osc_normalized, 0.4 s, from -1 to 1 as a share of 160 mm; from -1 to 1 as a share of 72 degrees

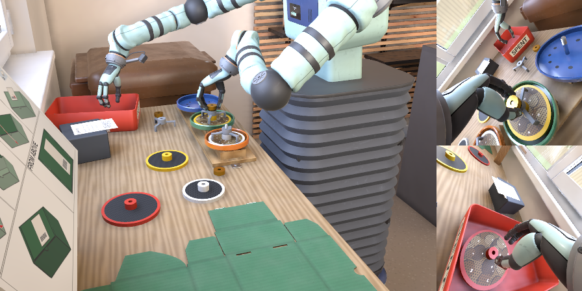R 618 -241 72, -1 0 -100, 72 69 0, 36, tips 13 15 104, 20 63 105, 5 63 105. L 341 -58 89, -1 -1 -100, -98 17 1, 24, tips 12 -20 105, 21 -56 105, 5 -57 106. Base. Camera 671 1127 529, -25 -87 -42, -96 29 -2

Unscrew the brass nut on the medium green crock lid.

[0.000, 0.000, 0.000, 0.000, 0.000, 0.000, 0.12, 0.000, 0.000, 0.000, 0.000, 0.000, 0.000, 0.000, 0.000, 0.000, 0.003, 0.003, -0.001, -0.003, -0.002, -0.172, 0.20, -0.003, 0.046, 0.002, 0.001, -0.041, 0.002, 0.001, -0.045, 0.002, 0.000, 0.000, 0.000]
